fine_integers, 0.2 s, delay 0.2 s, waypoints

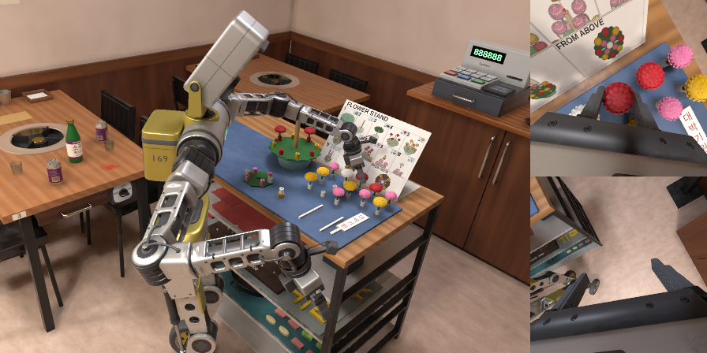R 363 -486 219, 37 21 -91, 49 -87 0, 110. L 631 335 81, 42 1 -91, 0 -100 -1, 48. Base. Camera 221 -1285 1000, 1 86 -51, 100 3 7
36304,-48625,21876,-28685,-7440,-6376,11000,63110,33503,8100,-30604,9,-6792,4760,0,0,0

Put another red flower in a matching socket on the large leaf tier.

36296,-48652,21863,-28673,-7442,-6428,11000,61084,34449,14100,-30696,-34,-6784,3778,-1,-1,3
